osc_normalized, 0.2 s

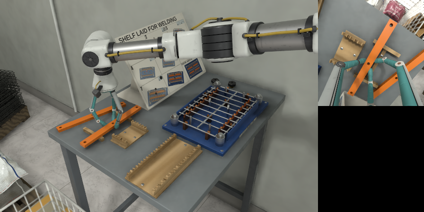R 615 -620 26, 0 0 -100, 74 -67 0, 29, tips 0 -24 203, 18 7 200, -17 8 200. Base. Camera 468 233 640, -3 -84 -55, -100 5 -3

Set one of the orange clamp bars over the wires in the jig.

[0.000, -0.001, 0.024, 0.000, 0.000, 0.000, 0.84, 0.000, 0.000, 0.000, 0.000, 0.000, 0.000, 0.000, 0.000, 0.000, 0.000, 0.000, 0.000]
